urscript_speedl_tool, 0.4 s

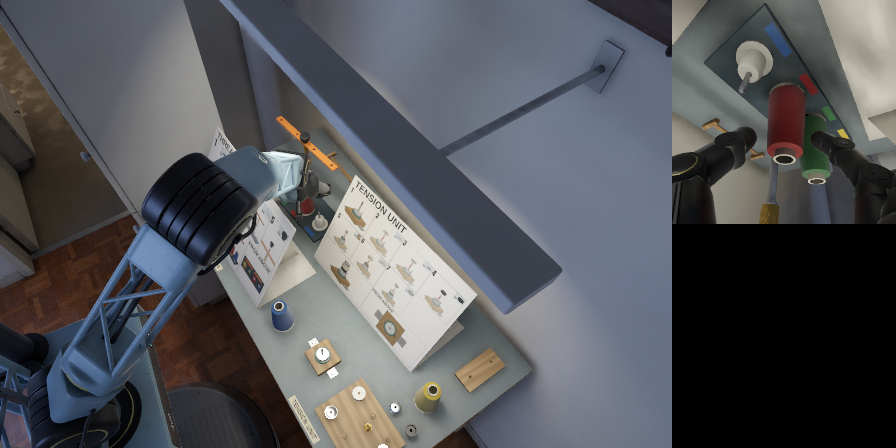R -114 1048 806, 3 90 43, -100 2 2, 59, tips 0 -42 176, 30 125 157, 0 40 179, -30 124 157. Base. Camera 1982, -2 83 55, 100 2 0

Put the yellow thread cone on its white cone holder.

speedl(in_tool([0.012, -0.049, -0.170, 0.06, 0.31, 0.43]), a=5)
rq_move(156)
set_thumb([0.000, 0.000, 0.000])
set_index([0.000, 0.000, 0.000])
set_middle([0.000, 0.000, 0.000])
set_ring([0.000, 0.000, 0.000])
set_base([0.000, 0.000, 0.000])
